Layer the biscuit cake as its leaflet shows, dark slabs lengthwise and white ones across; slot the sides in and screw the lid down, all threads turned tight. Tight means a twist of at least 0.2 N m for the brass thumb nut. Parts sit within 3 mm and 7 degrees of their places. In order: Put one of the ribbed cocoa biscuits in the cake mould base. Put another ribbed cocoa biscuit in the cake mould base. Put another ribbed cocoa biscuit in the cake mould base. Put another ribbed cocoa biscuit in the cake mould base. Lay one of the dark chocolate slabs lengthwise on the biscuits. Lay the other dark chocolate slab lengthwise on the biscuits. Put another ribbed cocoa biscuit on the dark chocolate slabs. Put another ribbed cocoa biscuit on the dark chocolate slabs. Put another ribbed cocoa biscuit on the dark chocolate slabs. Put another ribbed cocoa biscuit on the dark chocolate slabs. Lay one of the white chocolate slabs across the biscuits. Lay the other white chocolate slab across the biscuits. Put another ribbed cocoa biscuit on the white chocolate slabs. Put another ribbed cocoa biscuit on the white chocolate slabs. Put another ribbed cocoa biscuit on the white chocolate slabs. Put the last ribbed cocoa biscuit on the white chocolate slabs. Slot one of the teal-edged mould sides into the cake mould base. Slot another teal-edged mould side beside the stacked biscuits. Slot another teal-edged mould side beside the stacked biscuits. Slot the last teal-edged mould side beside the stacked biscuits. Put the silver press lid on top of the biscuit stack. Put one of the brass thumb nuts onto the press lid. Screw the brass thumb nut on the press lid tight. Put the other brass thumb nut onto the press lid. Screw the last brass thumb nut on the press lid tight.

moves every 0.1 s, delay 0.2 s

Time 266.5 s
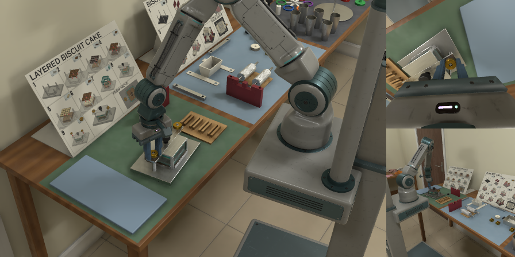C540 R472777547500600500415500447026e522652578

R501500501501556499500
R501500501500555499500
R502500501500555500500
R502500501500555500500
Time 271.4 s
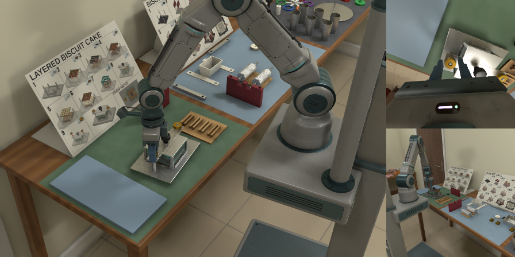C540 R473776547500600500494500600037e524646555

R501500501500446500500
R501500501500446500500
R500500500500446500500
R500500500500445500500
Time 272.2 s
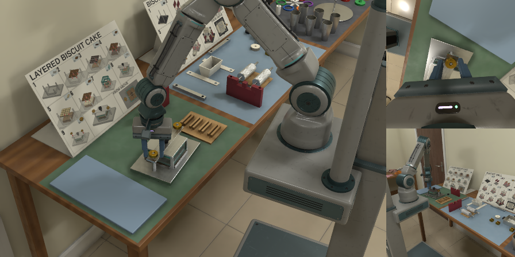C540 R473776547500600500400500494037e523649572

R500500500500445500500
R500500500500446500500
R500500500500450500500
R500500501500467500500
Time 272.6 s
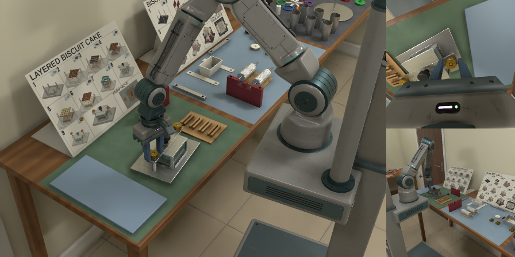C540 R473776547500600500434500425037e522653580

hold
hold
R501500499500500500473
hold
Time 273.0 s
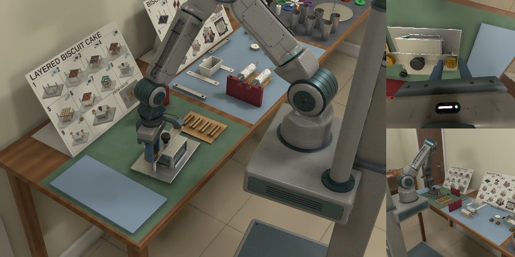C540 R472776547500600500467500406037e522656586

R500500500
hold
R500500501500504500500
R500500501500522500500
R500500501500542500500
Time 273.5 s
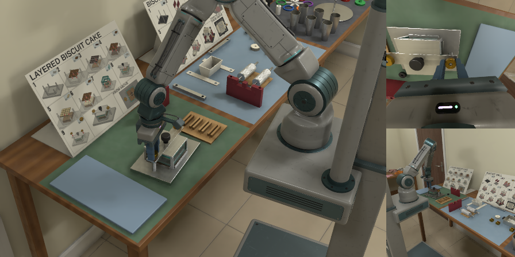C540 R473776547500600500467500405026e522656586

R500500501500553500500
R501500501500556500500
R501500501500556500500
R501500501501555500500
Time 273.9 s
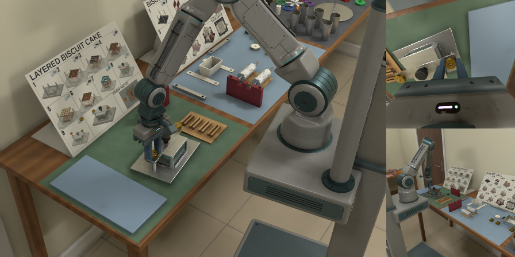C540 R472776547500600500427500432026e522653580

R501500501501555500500
R501500501500555500500
R501500501500555499500
R501500501500555499500
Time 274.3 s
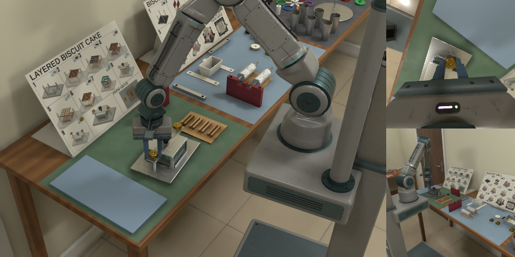C540 R472776547500600500400500504026e523649571

R501500501500555500500
R501500501500555500500
R501501501500555499500
R501501501500555499500
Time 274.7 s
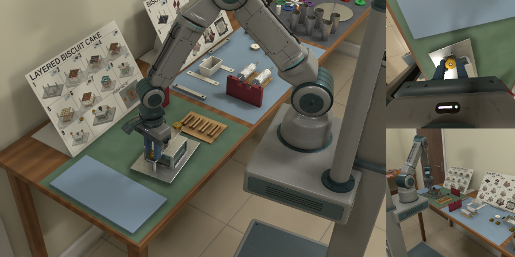C540 R472776547500600500432500573026e524647563

R501501501500555499500
R501501501500555500500
R501501501500555500500
R501501501500555500500
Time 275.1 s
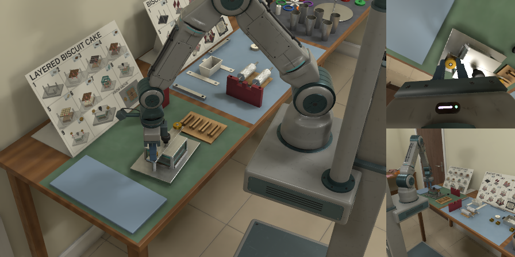C540 R472776547500600500494500600026e524646555

R501501501500555499500
R501501501500554499500
R501501501500554500500
R501501501500555500500
